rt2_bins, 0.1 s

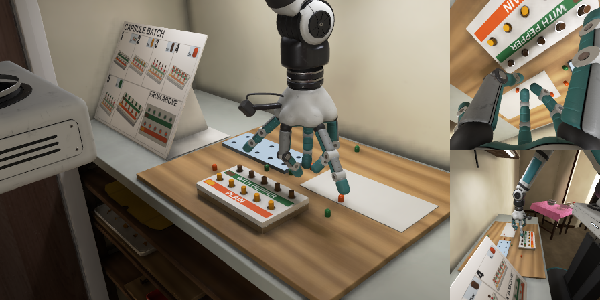R 533 -89 80, 0 0 -100, 100 1 0, 20, tips 0 -18 146, 113 -36 129, 10 15 146, -11 15 147, -113 -36 129. Base. Camera 1 -589 451, 53 74 -41, 79 -61 -8

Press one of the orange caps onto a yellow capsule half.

0 135 117 126 128 128 128 221 128 128 128 128 128 128 128 128 128 128 128 128 128 128 128 128 128 128
